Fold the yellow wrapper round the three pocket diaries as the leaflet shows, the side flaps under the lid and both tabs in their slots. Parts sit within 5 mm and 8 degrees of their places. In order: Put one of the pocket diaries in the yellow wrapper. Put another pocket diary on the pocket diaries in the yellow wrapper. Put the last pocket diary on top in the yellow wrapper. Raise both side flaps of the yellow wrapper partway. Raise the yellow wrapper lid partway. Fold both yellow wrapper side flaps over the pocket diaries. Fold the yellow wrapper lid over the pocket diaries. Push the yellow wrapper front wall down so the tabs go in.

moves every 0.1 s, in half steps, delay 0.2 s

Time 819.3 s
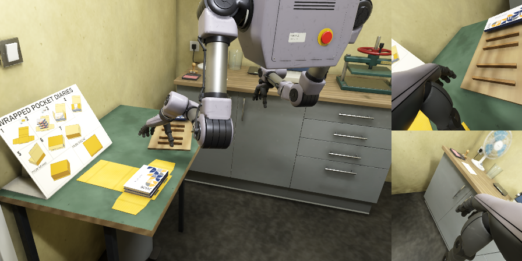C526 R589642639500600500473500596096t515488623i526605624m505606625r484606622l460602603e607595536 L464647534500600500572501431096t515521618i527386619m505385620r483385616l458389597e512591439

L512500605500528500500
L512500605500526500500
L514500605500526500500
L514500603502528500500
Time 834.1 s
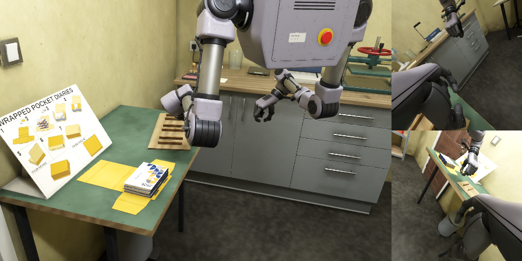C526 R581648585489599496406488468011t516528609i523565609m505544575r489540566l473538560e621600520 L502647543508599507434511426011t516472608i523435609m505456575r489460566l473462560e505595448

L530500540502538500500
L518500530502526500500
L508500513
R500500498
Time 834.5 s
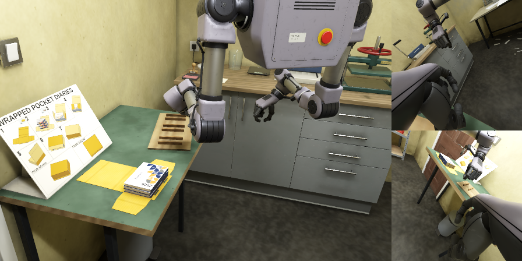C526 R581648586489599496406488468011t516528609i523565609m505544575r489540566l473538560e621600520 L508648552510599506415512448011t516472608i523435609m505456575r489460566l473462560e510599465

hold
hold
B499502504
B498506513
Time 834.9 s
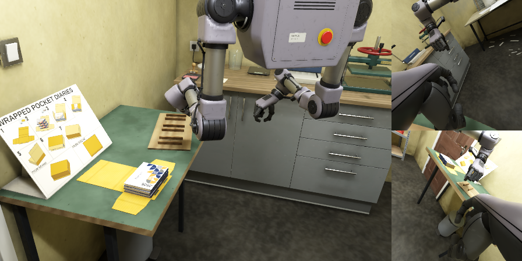C526 R581648585489599496406488468011t516528609i523565609m505544575r489540566l473538560e621600520 L509648554511599506413512452011t516472608i523435609m505456575r489460566l473462560e511600468

B497511524
L496500499 B496516535
B494521544
B492526554
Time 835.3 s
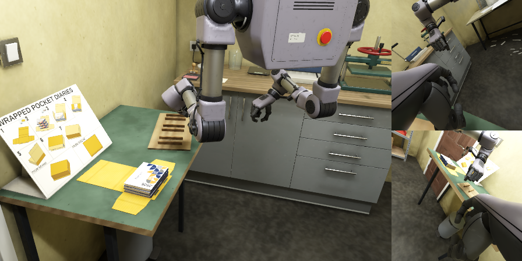C526 R575648585489599496407488465011t516528609i523565609m505544575r489540566l473538560e617600520 L504648550510599507415512449011t516472608i523435609m505456575r489460566l473462560e509600464

B490529563
B490531568
B489533572
B488535576
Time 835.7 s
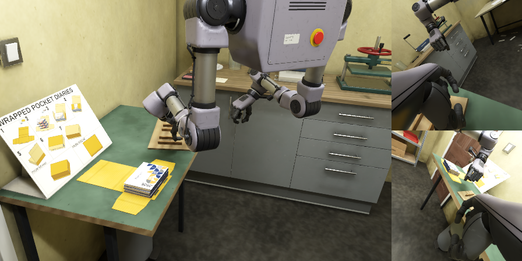C526 R549648578490599494414488450011t516528609i523565609m505544575r489540566l473538560e601600521 L485648533509599508424512436011t516472608i523435609m505456575r489460566l473462560e504600449

B488535577
B488535577
B488535577
B489533571
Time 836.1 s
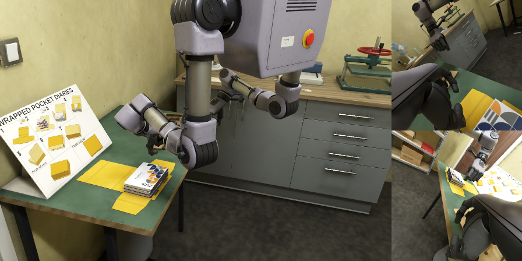C526 R516648561491599492428488432011t516528609i523565609m505544575r489540566l473538560e580600518 L463648503507599510441512420011t516472608i523435609m505456575r489460566l473462560e501600425

B490531567
B491528561
B493523551
B494519542
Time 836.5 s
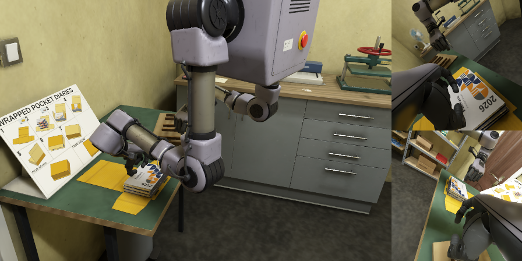C526 R485648535494599490447488416011t516528609i523565609m505544575r489540566l473538560e555600508 L448648466504599512462512408011t516472608i523435609m505456575r489460566l473462560e504600398

B496515532
B498510521
B499505510
hold
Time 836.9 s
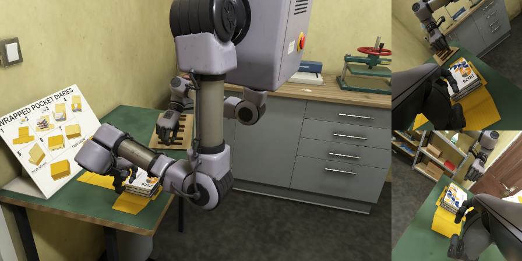C526 R473648522495599489456488411011t516528609i523565609m505544575r489540566l473538560e548600504 L445648448503599512473512405011t516472608i523435609m505456575r489460566l473462560e507600389

hold
hold
hold
hold
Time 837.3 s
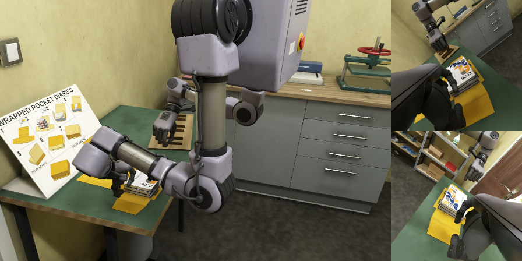C526 R472648520495599489458488410011t516528609i523565609m505544575r489540566l473538560e547600503 L445648446503599512474512404011t516472608i523435609m505456575r489460566l473462560e508600387

hold
R490544489500498500500 L496544486500498500500
R481580480500494500500 L495580475500496500500
R485556480 L497556476
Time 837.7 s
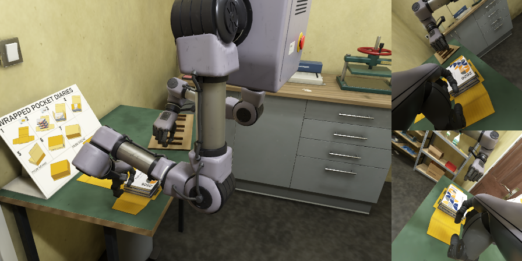C526 R471649520495599489458488410011t516528609i523565609m505544575r489540566l473538560e547600503 L444649446503599512474513404011t516472608i523435609m505456575r489460566l473462560e508600387

R495516495 L499518492500498500500
hold
hold
R500522500 L500522498
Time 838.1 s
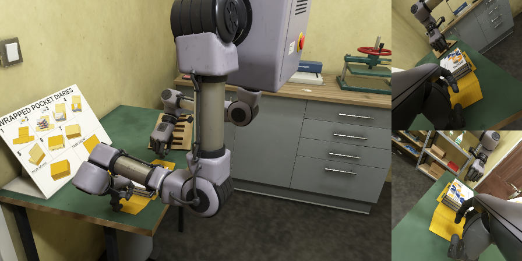C526 R469659517495599489460488409011t516528609i523565609m505544575r489540566l473538560e542600501 L444659442503599512476512404011t516472608i523435609m505456575r489460566l473462560e506600384

R500542500 L500540500
R500538502 L500538502
R500522500 L500522500
R500510500 L500512498
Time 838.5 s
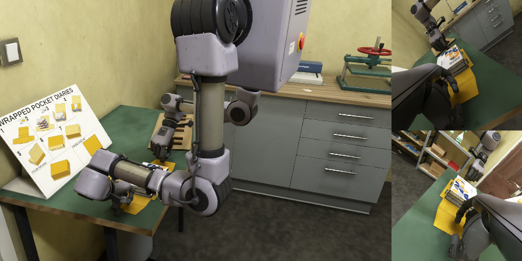C526 R469665517495599489460488409011t516528609i523565609m505544575r489540566l473538560e541599501 L444664442503599512476512404011t516472608i523435609m505456575r489460566l473462560e506600385

hold
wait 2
R499502494 L503502506t499501502
R496502488t499499501 L503502510
R496502486 L506502511t499501502
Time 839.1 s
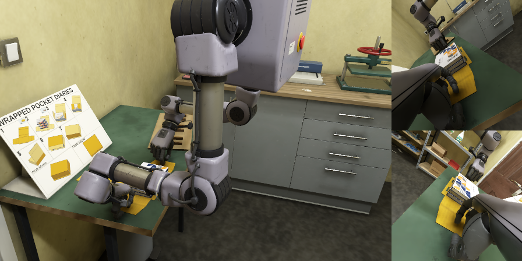C526 R469666517495599489460488409010t516529608i523565609m505544575r489540566l473538560e541599501 L444666442503599512476512404011t516471607i523435609m505456575r489460566l473462560e505600386

R496502486 L506502511
R498502486 L506504513
R496502484498500500500 L506502511
R496498484496500501500 L505498509
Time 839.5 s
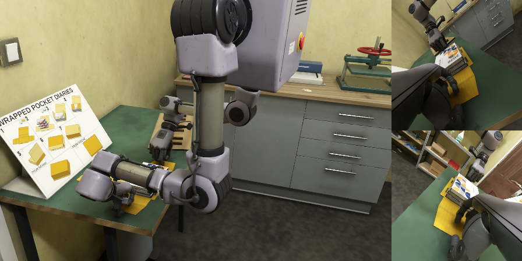C526 R468666515495599490460488409013t515526609i523565609m505544575r489540566l473538560e540599500 L444666444503599512476512404012t515473609i523435609m505456575r489460566l473462560e506600388

R498492486494500501500t500504499 L505492507506500497500t500496500
R498484486492500503500 L505484507508500497500t501494499
R496478486492500503500t501507497 L505478509506500499500t501492497
R496476484492500503500t501509496 L506476513508500499500t502490496
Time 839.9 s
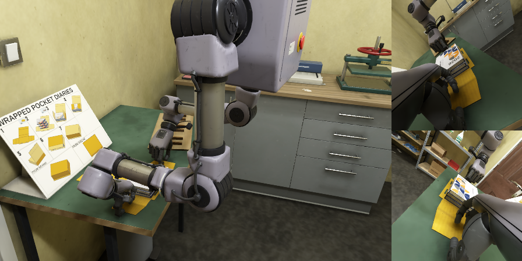C526 R468665514495599489460488409016t515523611i523565609m505544575r489540566l473538560e540599499 L445665446503599512476513404017t514477611i523435609m505456575r489460566l473462560e506600389

R493476481490500503500t501511495 L506474517510500497500t502489495
R493478475488500504500t501512494 L507476523512500496500t502487495
R490480469488500504500t502513494 L510480529512500496500t503485494
R489486465489500506500t502513495 L513484533512500496500t502485494
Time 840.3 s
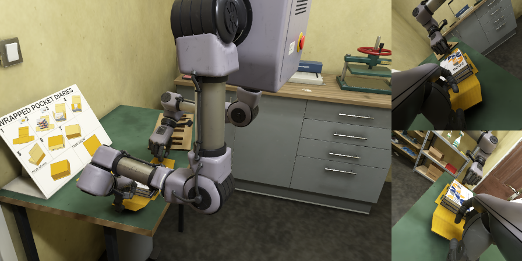C526 R468660512493599484460483410018t514521611i523565609m505544575r489540566l473538560e542600499 L445660447504599517477517404019t514480611i523435609m505456575r489460566l473462560e507600387

R492490469490500503500t501511498 L514488532511500494500t502485495
R500490484t500505501 L511492519506500497500t501491498
R502484498500500500500t500501502 L502484502500500500500t501497500
R503474506504500499500t500498503 L499474492494500501500t500500501
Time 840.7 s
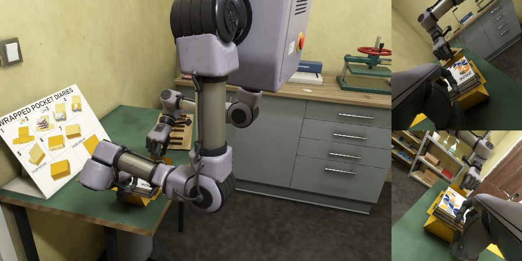C526 R465656507490597478461476411005t516534603i523565609m505544575r489540566l473538560e542600497 L447655452506597524477524406005t516466604i523435609m505456575r489460566l473462560e508600388

R503468510506500497500t499494503 L497470490492500501500t499507504
R503480506t499493503 L497482496t498508504
R500494502502500498500 L500494498t499507503
Rt500497501 Lt499504502
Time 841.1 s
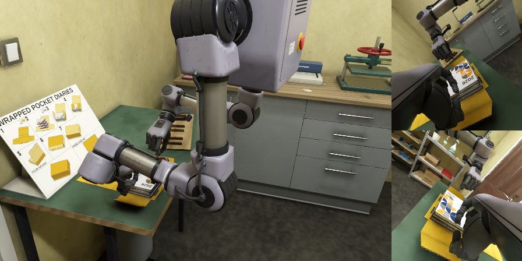C526 R466650507491598480460478411005t516534606i523565609m505544575r489540566l473538560e542600496 L447650451505598521477521405004t517464605i523435609m505456575r489460566l473462560e509600389

Lt500502501
R492502499 L495502505
R453506498504498499500 L464506529496502503500
R411512498506496499500 L429510556492504503500
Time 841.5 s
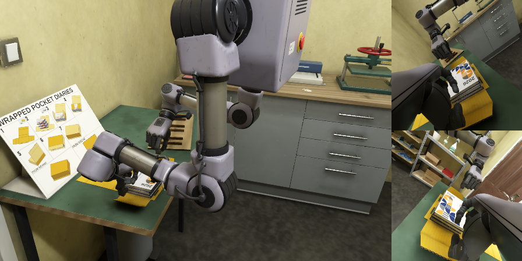C526 R466650508492598481460479411011t515528608i523565609m505544575r489540566l473538560e541600495 L447650451505598520477521405011t515472608i523435609m505456575r489460566l473462560e509600389

R387510501508494497500 L410510569492504503500
R393512498510494497500 L416514568492506503500
R406522495510496497500 L427524558490504503500
R419534497510496497500 L436534551490502503500
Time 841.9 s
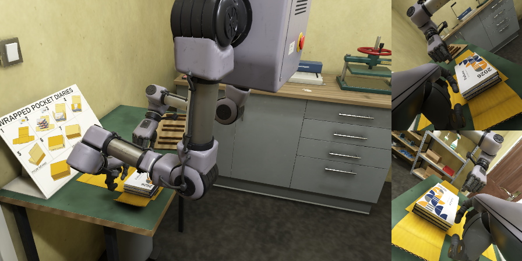C526 R450652508494599484462483409011t515528608i523565609m505544575r489540566l473538560e525596496 L434652461505599516474517405011t516472608i523435609m505456575r489460566l473462560e497600402

R441550500510498499500 L456550536490502503500
R466560501510500499500 L474558520491502505500
R488550500 L493548507494500503500
R496528501 L498528502
